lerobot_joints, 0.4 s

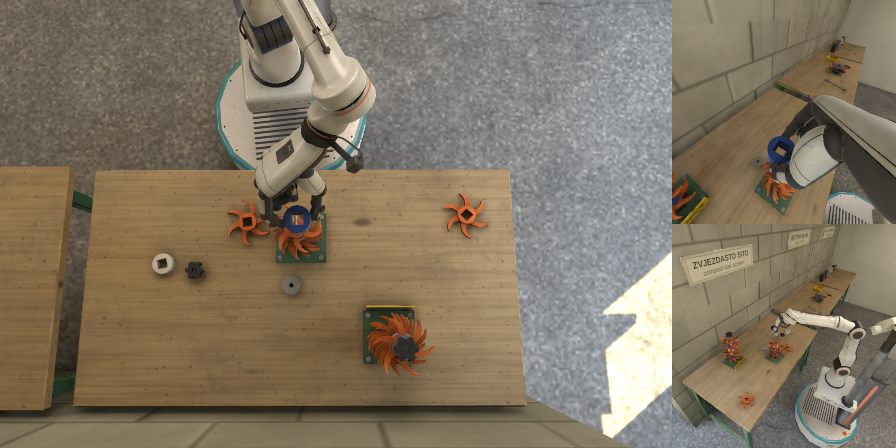R joints -20 -2 90 -70 93 88, 625 41 341, 45 8 -89, 14 -99 -1, 29, tips 21 33 176, 22 103 178, 9 64 89, -14 61 79, -31 59 72. Torso joints 311. Base. Camera 800 103 1214, -17 2 -98, 11 99 0
{"j1.pos": -20.1, "j2.pos": -1.6, "j3.pos": 90.0, "j4.pos": -69.8, "j5.pos": 92.8, "j6.pos": 87.7, "grip.pos": 22, "thumb_x.pos": 21.4, "thumb_y.pos": 32.6, "thumb_z.pos": 176.3, "index_x.pos": 21.7, "index_y.pos": 102.7, "index_z.pos": 177.6, "middle_x.pos": 9.0, "middle_y.pos": 63.8, "middle_z.pos": 88.7, "ring_x.pos": -14.1, "ring_y.pos": 61.1, "ring_z.pos": 79.4, "little_x.pos": -31.2, "little_y.pos": 59.2, "little_z.pos": 72.2, "t1.pos": 310.5, "forward.pos": 0.0, "left.pos": 0.0, "turn_left.pos": 0.0}

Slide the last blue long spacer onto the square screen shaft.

{"j1.pos": -18.3, "j2.pos": -4.4, "j3.pos": 93.5, "j4.pos": -69.3, "j5.pos": 90.9, "j6.pos": 87.5, "grip.pos": 11, "thumb_x.pos": 24.4, "thumb_y.pos": 69.6, "thumb_z.pos": 165.3, "index_x.pos": 26.3, "index_y.pos": 64.8, "index_z.pos": 165.6, "middle_x.pos": 9.0, "middle_y.pos": 64.1, "middle_z.pos": 89.5, "ring_x.pos": -14.3, "ring_y.pos": 61.5, "ring_z.pos": 79.0, "little_x.pos": -30.7, "little_y.pos": 59.1, "little_z.pos": 72.2, "t1.pos": 310.6, "forward.pos": 0.0, "left.pos": -0.1, "turn_left.pos": 0.0}
